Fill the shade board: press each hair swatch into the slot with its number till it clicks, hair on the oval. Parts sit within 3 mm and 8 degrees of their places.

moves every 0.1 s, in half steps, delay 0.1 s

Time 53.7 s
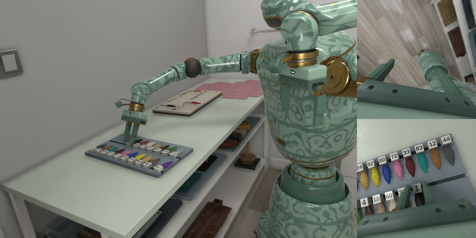C519 R435617515470588463422500563030e510552576 L570562410503600500474501597110e637500389

hold
R500502500
hold
hold
R501498501500500500470
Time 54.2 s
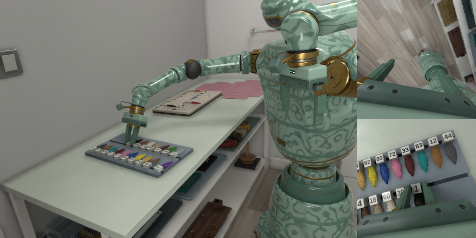C519 R435618515469588463422500563030e510553576 L570562410503600500474501597110e637500389

hold
hold
hold
hold
R500486500
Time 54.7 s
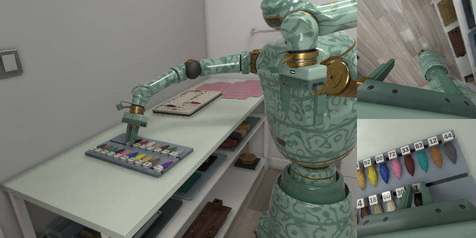C519 R435618515470588463422500563022e510553576 L570562410503600500474501597110e637500389

R501470501
R505448511500504500500
R508436528500510500500
R517454567500524500500
